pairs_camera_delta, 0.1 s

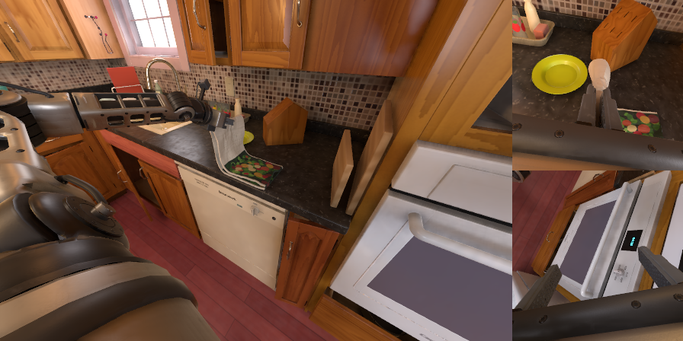R 590 178 -90, -27 18 95, -18 -97 14, 110. L -99 -181 630, 48 -7 87, 82 40 -42, 7. Head 39 36. Camera 1320, 0 -81 -59

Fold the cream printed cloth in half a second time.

R: position x=+0 y=+0 z=+0 | L: position x=+1 y=+0 z=-1 rotation rx=+0.0 ry=+0.1 rz=+0.2 grip=-1 | head pan=-0.1 tilt=+0.0
